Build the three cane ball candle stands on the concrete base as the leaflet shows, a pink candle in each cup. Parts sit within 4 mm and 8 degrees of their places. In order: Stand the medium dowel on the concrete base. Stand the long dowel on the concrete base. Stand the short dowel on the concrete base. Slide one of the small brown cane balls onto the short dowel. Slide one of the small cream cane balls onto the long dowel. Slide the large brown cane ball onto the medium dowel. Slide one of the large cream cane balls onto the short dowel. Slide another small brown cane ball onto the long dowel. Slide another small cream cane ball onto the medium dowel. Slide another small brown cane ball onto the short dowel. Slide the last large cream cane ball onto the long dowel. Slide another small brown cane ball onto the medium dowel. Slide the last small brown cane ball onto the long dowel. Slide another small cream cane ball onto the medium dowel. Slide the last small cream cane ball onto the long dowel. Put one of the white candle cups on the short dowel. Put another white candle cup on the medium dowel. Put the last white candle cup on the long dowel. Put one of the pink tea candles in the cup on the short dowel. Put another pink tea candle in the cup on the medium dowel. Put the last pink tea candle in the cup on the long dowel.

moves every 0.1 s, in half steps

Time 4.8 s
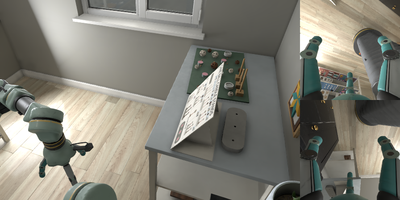C540 R474659294500600500439500580142t500418647i571541647m429541647e496620231 L431667354500600500561500420142t500582647i571459647m429459647e374618393

R498498499 L498498499
R498494499 L498494499
R498484499e501488503 L498484499e503488499
R498470499e501474503 L498470499e503474499
R498454499e501458503 L498454499e503458499
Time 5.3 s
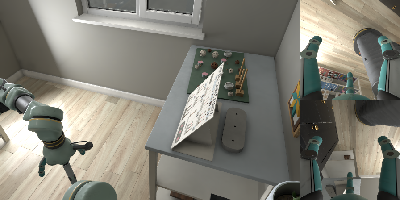C540 R474656294500600500439500580142t500418647i571541647m429541647e496618231 L431664354500600500561500421142t500582647i571459647m429459647e374616393

R497442498e499446502 L497442498e501448498
R497436498e499442502 L497436498e501444498
R498436499e499442502 L497436498e501444498
R498442499e501446503 L498442499e503446499
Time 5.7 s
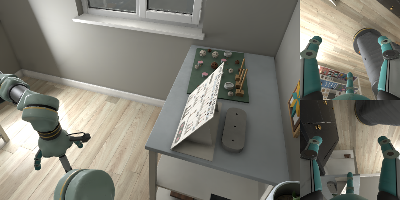C540 R474646294500600500439500580142t500418647i571541647m429541647e495608230 L431654354500600500561500421142t500582647i571459647m429459647e373606392

R498446499e501448503 L498446499e503448499
R498444499e501448503 L498444499e503448499
R498444499e501448503 L498444499e503448499
R498442499e501448503 L498442499e503448499
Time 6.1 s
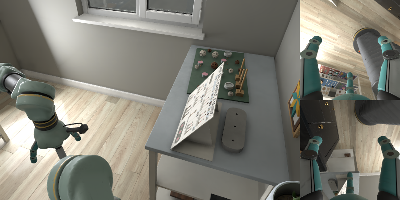C540 R474638294500600500439500580142t500418647i571541647m429541647e495598231 L431646354500600500561500421142t500582647i571459647m429459647e373597392

R497444498e501448503 L498444499e503448499
R497446498e501448503 L498446499e503448499
R497446498e501448503 L498446499e503448499
R498448499e501450503 L498448499e503450499
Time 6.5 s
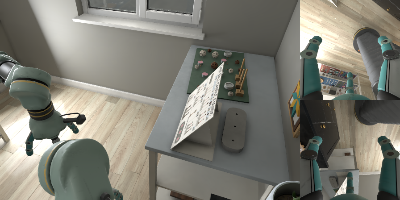C540 R474628294500600500439500580142t500418647i571541647m429541647e495589230 L431636354500600500561500421142t500582647i571459647m429459647e374588392

R498456499e501456503 L497454498e503456502
R498468499e503468502 L497468498e503468502
hold
L498494499
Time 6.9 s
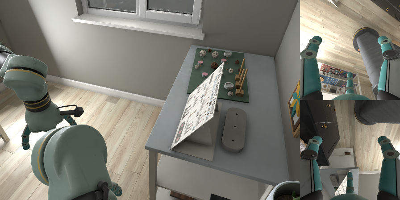C540 R474622294500600500439500580142t500418647i571541647m429541647e496583230 L431629354500600500561500421142t500582647i571459647m429459647e374581393

hold
hold
hold
hold
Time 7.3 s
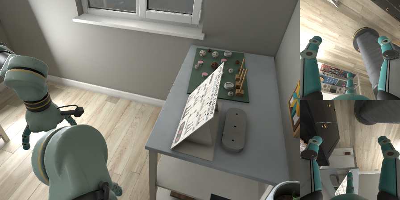C540 R474622294500600500440500580142t500418647i571541647m429541647e496583230 L431630354500600500561500421142t500582647i571459647m429459647e374581393

L494484501t500494500i495503500m505503500
L488472507500498500500t500488500i489506500m511506500
L474468521500488500500t500488500i490506500m510506500
L456476536500478500500t500491500i491505500m509505500
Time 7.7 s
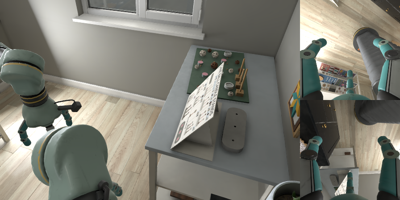C540 R474622294500600500439500580142t500418647i571541647m429541647e496583230 L429626356500600500564500423124t500570647i561465647m439465647e372579393

L436492555500466500500t500494500i491506500m509506500
L419506568500460500500t500495500i490506500m510506500
L408518578500456500500t500495500i490505500m510505500
L404526580500456500500t500493500i490505500m510505500
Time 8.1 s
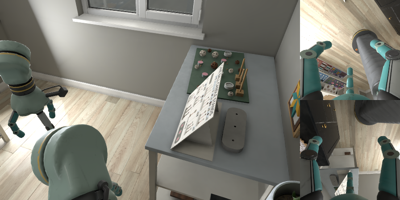C540 R474622294500600500439500580142t500418647i571541647m429541647e496583230 L418627366500600500578500437105t500564647i551471647m449471647e356581398

L403530582500456500500t500493500i490506500m510506500
L405532583502456501500t500492500i490506500m510506500
L405534583502458501500t500492500i490506500m510506500
L403534582502460501500t500491500i490506500m510506500
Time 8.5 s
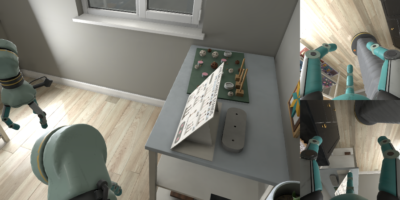C540 R474622294500600500439500580142t500418647i571541647m429541647e496583230 L399634383500600500593500462078t500553647i538478647m462478647e335588400

L402534583500462500500t500491500i489506500m511506500
L402534583500464500500t500490500i489506500m511506500
L402534583502466501500t500488500i489506500m511506500
L403532582502468501500t500488500i495503500m505503500
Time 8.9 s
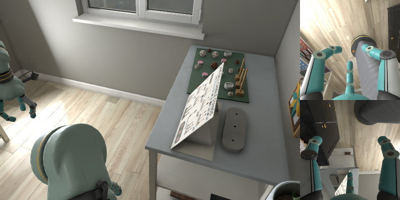C540 R474622294500600500439500580142t500418647i571541647m429541647e496583230 L382640397501600500599499483050t500540647i526485647m474485647e315594397

L405530583502470501500t500487500i495503500m505503500
R499498497 L405530583502470501500t500490499i499501499m501501499
L405530583502470501500t500494498i490506496m510506496
L405530583502472501500t500497500i499501500m501501500
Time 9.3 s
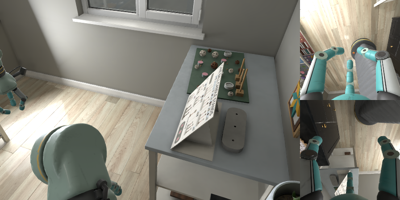C540 R474622294500600500439500580142t500418647i571541647m429541647e496583231 L367645410500600500600500499037t500529646i522487646m478487646e300599392

L405530583502474501500t500495499i494504498m506504498
L402530583502476501500t500488496i488507494m512507494
L402528583500478500500t500499500i500499500m500499500
L402528583500478500500i506496503m494496503
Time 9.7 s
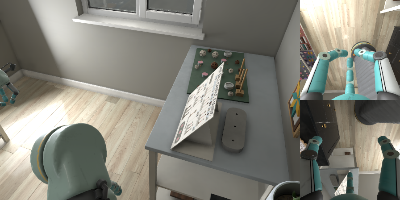C540 R474622294500600500439500580142t500418647i571541647m429541647e496583231 L348652427500600499599500516021t500522645i514491643m486491643e292603387

L405528583502480501500t500505503
L405528583502482501500i506497502m494497502
L403526582502484501500
L402526583503486499500
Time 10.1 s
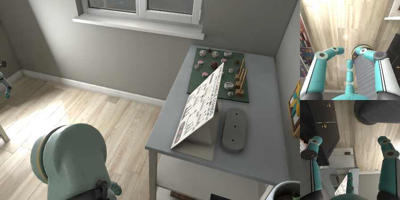C540 R474622294500600500439500580142t500418647i571541647m429541647e496583230 L332657442500600499596500527035t500526647i522487647m478487647e289604386

L402526583503490499500
L406526581
L415522575502498501500
L427518564
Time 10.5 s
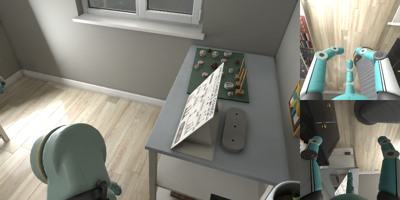C540 R474622294500600500439500580142t500418647i571541647m429541647e496583230 L317662455501600499595499530036t500526647i523487647m477487647e293604388

L447512546
L464506528
L482502512
L491498503
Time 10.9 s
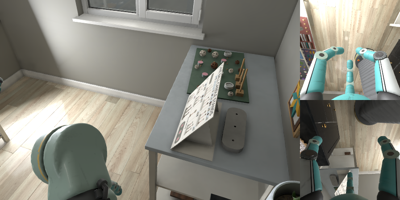C540 R474622294500600500439500580142t500418647i571541647m429541647e496583230 L309664462500600500595500530036t500526647i523487647m477487647e299604391

hold
L499496497502500501500
hold
hold
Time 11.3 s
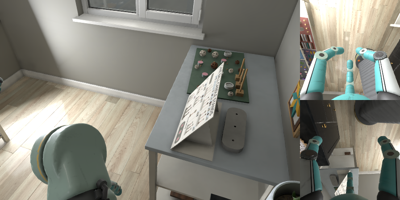C540 R474622294500600500439500580142t500418647i571541647m429541647e496583230 L309664462500600500595500530036t500526647i523487647m477487647e299604392

hold
B500502499
B501505496
B501508493
B501511490
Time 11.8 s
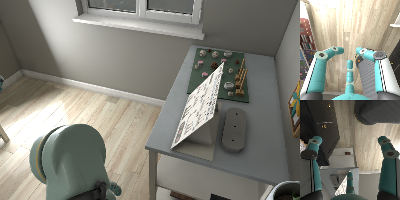C540 R474622294500600500440500580142t500418647i571541647m429541647e495583231 L311664464500600500596500529036t500526647i523487647m477487647e300604394

B502515488
B503519485
B503522482
B503525479
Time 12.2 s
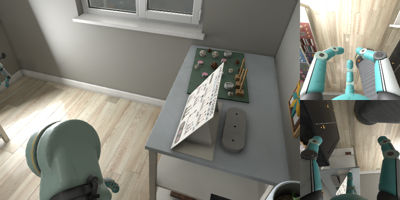C540 R471622297500600500444500583142t500418647i571541647m429541647e489583232 L315664473500600500597500525036t500526647i523487647m477487647e302604403

B504528477
B505532474
B505535472
B506538469
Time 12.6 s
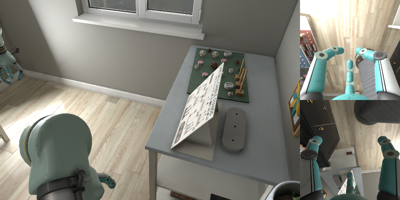C540 R467622300500600500450500587142t500418647i571541647m429541647e481583234 L325664487500600500598500517036t500526647i523487647m477487647e306604419

B506540467
B507543464
B507546463
B508548460
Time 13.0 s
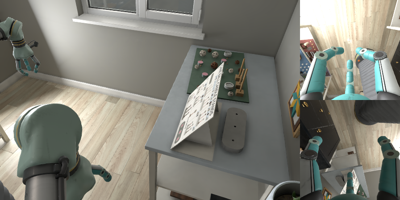C540 R462622306500600500459500591142t500418647i571541647m429541647e469583239 L340664506500600500600500507036t500526647i523487647m477487647e314604440

B508550458
B509553457
B509555455
B509557453
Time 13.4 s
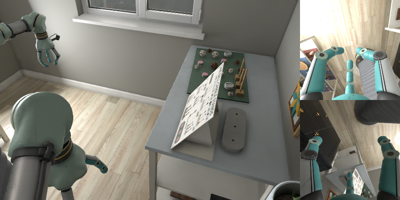C540 R458622312500600500469500595142t500418647i571541647m429541647e456583246 L358664525500600500600500496036t500526647i523487647m477487647e327604465

B509559452
B510561451
B511562449
B511563447
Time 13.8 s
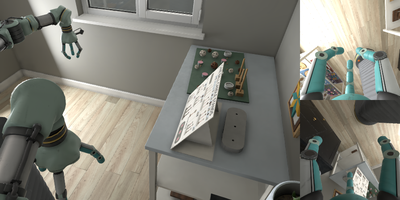C540 R452621322500600500485500599142t500418647i571541647m429541647e441583256 L388664548500600500598500480036t500526647i523487647m477487647e346604492

B511564447
B511565446
B512566446
B512567445
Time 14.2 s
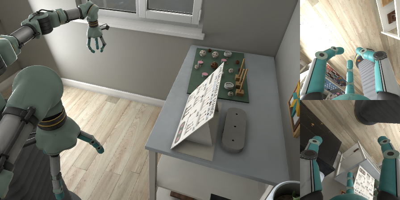C540 R449622333500600500501500600142t500418647i571541647m429541647e427583269 L421664566500600500594500465036t500526647i523487647m477487647e370604517

B512567445
B512567444
B512568444
B511568444
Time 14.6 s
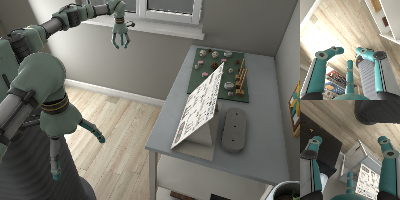C540 R447622344500600500517500599142t500418647i571541647m429541647e415583285 L458664579500600500587500450036t500526647i523487647m477487647e399604539

B511567444
B512566445
B512566446
B511566446
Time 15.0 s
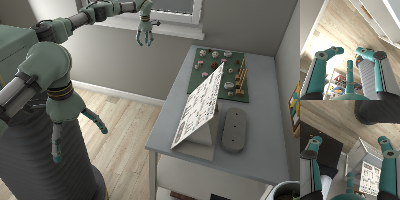C540 R447621356500600500533500595142t500418647i571541647m429541647e406583302 L495664586500600500578500437036t500526647i523487647m477487647e431604555

B511565446
B511563448
B511562449
B510561450
